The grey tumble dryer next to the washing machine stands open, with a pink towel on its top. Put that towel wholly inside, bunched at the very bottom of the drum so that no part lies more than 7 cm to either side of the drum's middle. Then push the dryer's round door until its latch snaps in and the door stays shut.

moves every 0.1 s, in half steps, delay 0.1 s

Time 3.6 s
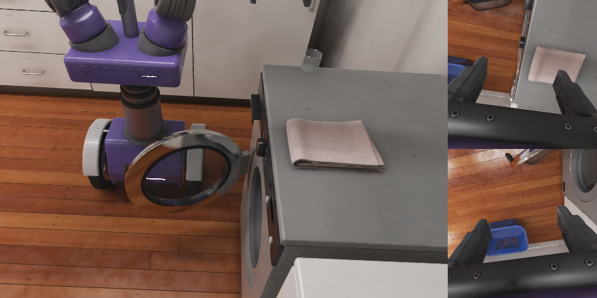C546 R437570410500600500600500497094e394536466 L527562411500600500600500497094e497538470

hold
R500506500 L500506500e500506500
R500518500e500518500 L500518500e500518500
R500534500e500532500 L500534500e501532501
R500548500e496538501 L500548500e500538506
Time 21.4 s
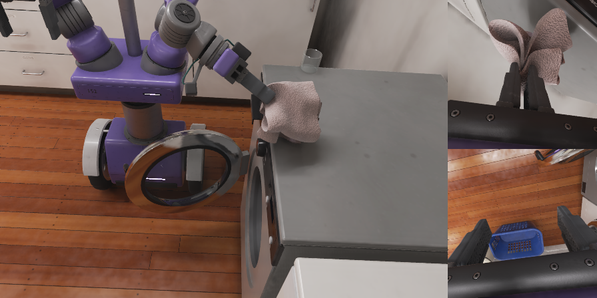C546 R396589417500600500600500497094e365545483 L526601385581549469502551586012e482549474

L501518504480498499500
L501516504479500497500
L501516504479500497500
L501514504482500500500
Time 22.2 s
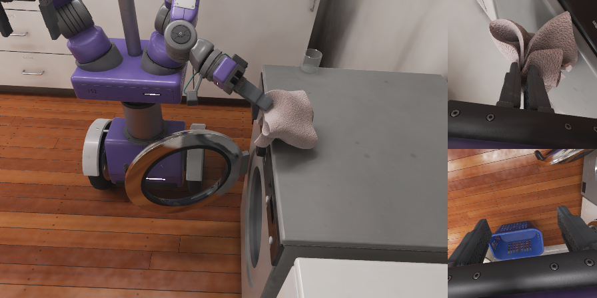C546 R396589416500600500600500497094e365545483 L526608386583539460501571571011e482549475

L500498500
hold
hold
Le482496497
Le468494497
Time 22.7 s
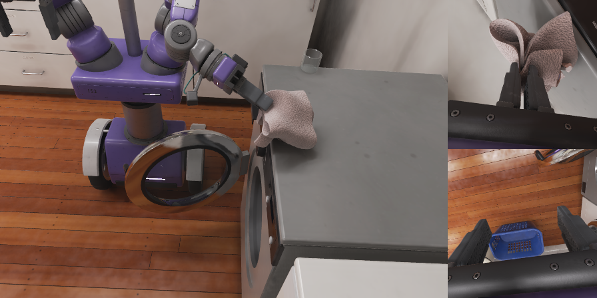C546 R396589416500600500600500497094e365545483 L526608386583539460501571571011e482549475

L499500499e463494498
Le462496496
Le459496496
Le455498494
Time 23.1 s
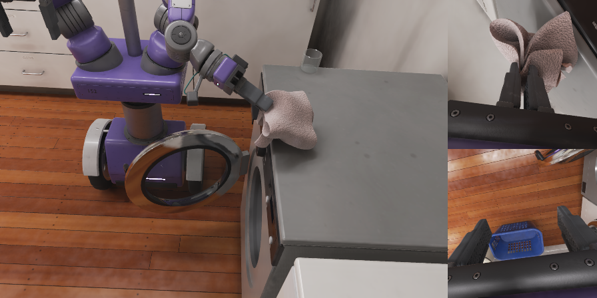C546 R396589416500600500600500497094e365545483 L526608386583539460501571571011e475548475

Le452500494
Le448502493
Le443504489
Le438508488
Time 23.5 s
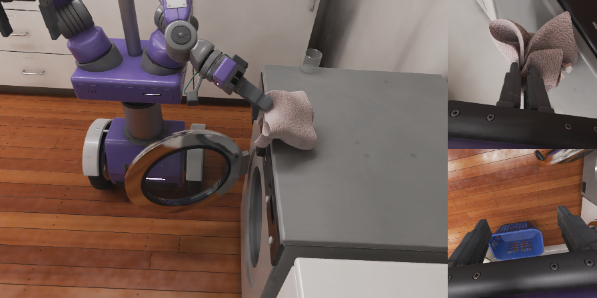C546 R396589416500600500600500497094e365545483 L526608386583539460501571571011e465547473

Le436512487
Le436516485
Le436520485
Le437524483
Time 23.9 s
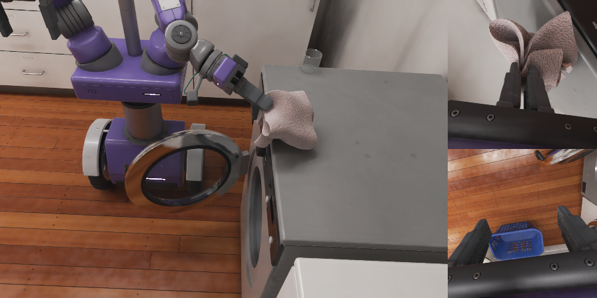C546 R396589416500600500600500497094e365545483 L526608386583539460501571571011e451550470

Le442526482
Le447528483
Le453528483
Le460528485
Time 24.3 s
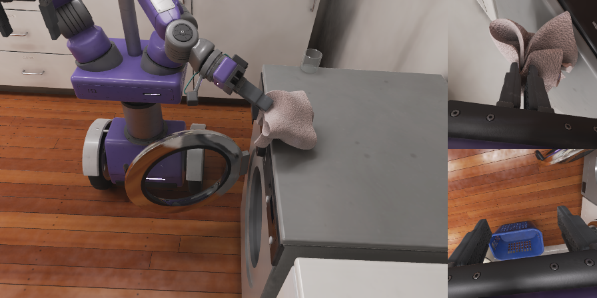C546 R396589416500600500600500497094e365545483 L526608386583539460501571571011e439555467

Le464526486
Le468526488
L500498500e472524487
Le477522489
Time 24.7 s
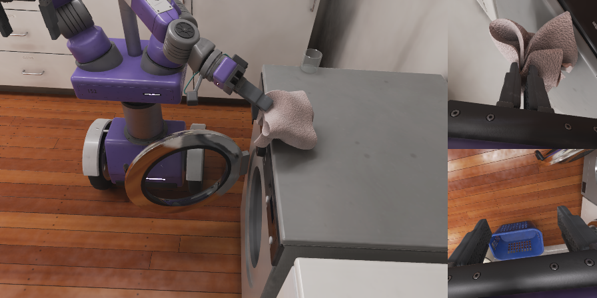C546 R396589416500600500600500497094e365545483 L526608386583539460501571571011e432560464

Le479520489
L501500501499500499500e481520490
Le484518490
Le485518492
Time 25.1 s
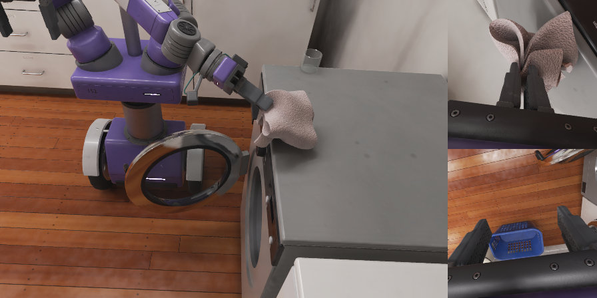C546 R396589416500600500600500497094e365545483 L526608386583539460502571571011e427565462

Le486518491
L499504501496500501500
L500508506489500499500
R500500500 L501512510483500499500
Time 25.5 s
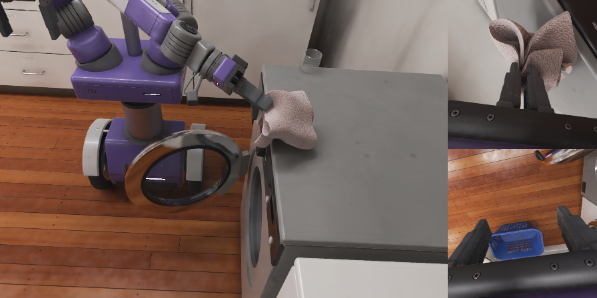C546 R396589416500600500600500497094e365545483 L526608387583538459501572569011e425568460

L499516511482500500500
L499516511480500502500
L502516511479500500500
L502516511479500500500
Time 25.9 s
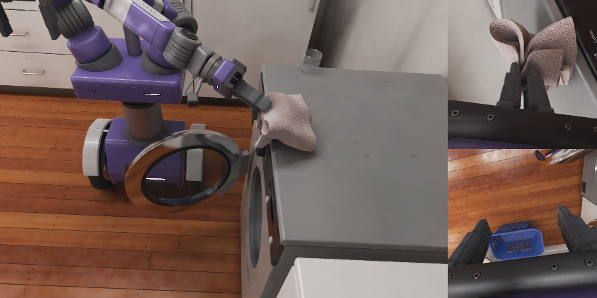C546 R396589416500600500600500497094e365545483 L526612389583532454501581559011e420573459

L499516511482500500500
L499516511482500500500
L499516511482500500500
L502516511480500502500
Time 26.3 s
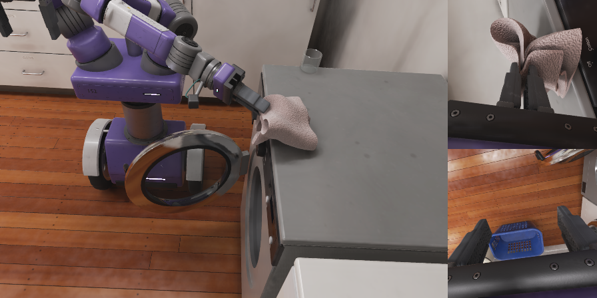C546 R396589416500600500600500497094e365545483 L526615391583526450501587549011e415580457

L502516511480500502500
L499516511482500500500
L499514511483500499500
L499514511483500502500
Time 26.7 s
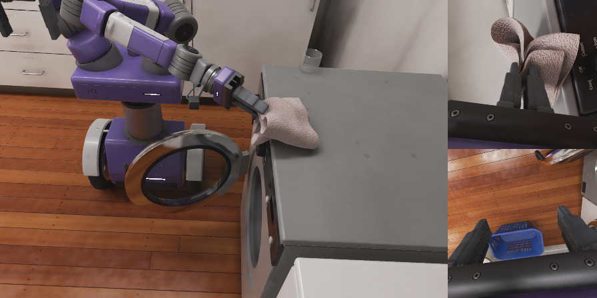C546 R396589416500600500600500497094e365545483 L526619394583519447501594535011e412587455

L501514510483500502500
L502514511482500500500
L502514511483500499500
L502514511484498500500e495522494
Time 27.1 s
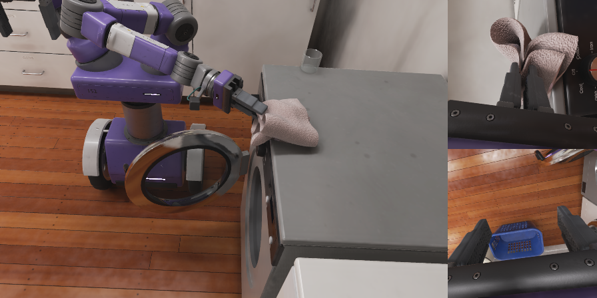C546 R396589416500600500600500497094e365545483 L527622396582512445501597523011e410593453

L501512510484500500500e500514494
L499508508487500501500
L500504503496500501500
hold
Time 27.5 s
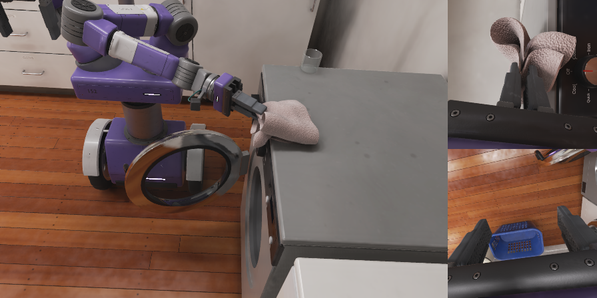C546 R396589416500600500600500497094e365545483 L527624398583508444500599514011e410597452

hold
hold
L485498508506498498510
L468496515514498495534
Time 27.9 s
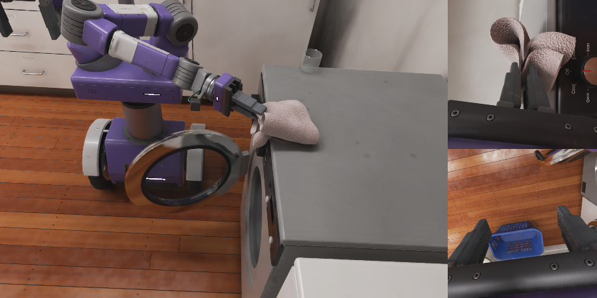C546 R396589416500600500600500497094e365545483 L527624398583508444500599515011e410597452

L453496523522498491500
L450496525529498490535
L458496519532498488500
L472496511532498485508
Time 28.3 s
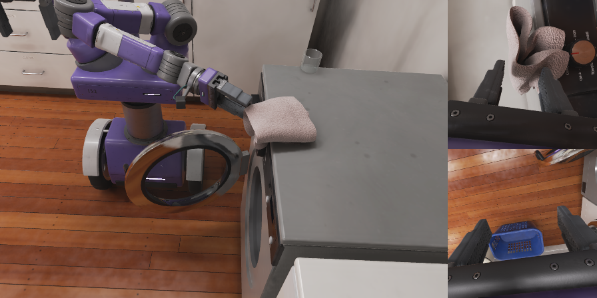C546 R396589416500600500600500497094e365545483 L517623403584513447506594533056e402597461

L487498503532500485500
L494500500532502485500
L500500500531502484500
L500500500531502483503
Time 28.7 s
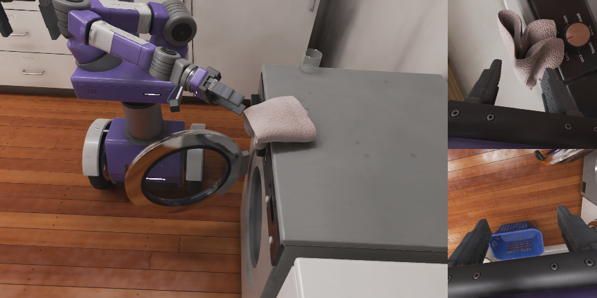C546 R396589416500600500600500497094e365545483 L514623404585516450517582554057e398598465

L500500500529502485500
L499498499529502485500
L499498499531502483500
L499500499531502484503
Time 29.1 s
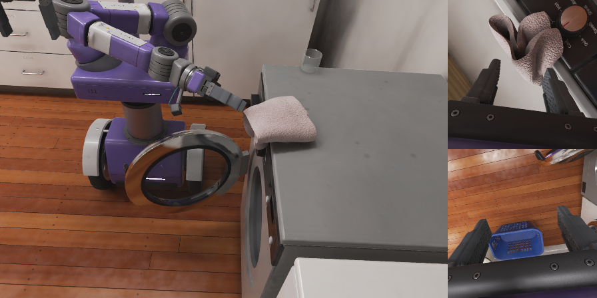C546 R396589416500600500600500497094e365545483 L514622404587516453526565571060e398600466

L499500499531502484500
L499498499531502484500
L499498499531502484500
L499500499531502484503
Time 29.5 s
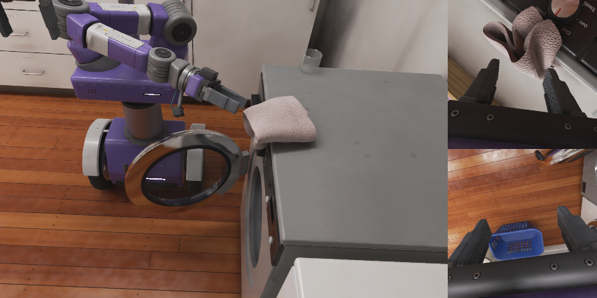C546 R396589416500600500600500497094e365545483 L514622403588516455534543583063e397601466

L499500499531502484500
L500498500531502484500
L500498500529502485500
L499498499529500485500
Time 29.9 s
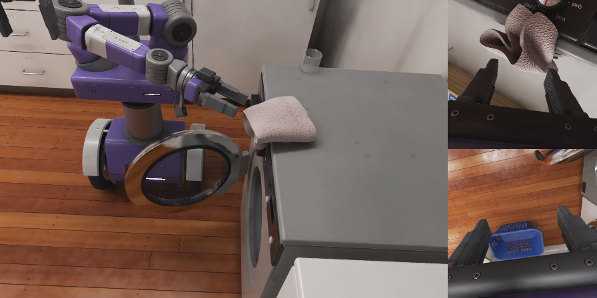C546 R396589416500600500600500497094e365545483 L513622403589516458540518590066e397602465

L499500499531502484500
L499500499531502484504
L500500500532502485500
L500498497532502485506
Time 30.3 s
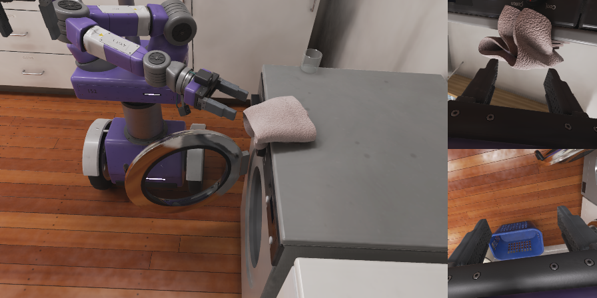C546 R396589416500600500600500497094e365545483 L513622403591514460541492591066e397604465

L500500497531502486500
L501502499531502486500
L503504497532504488503
L503504497532504488505
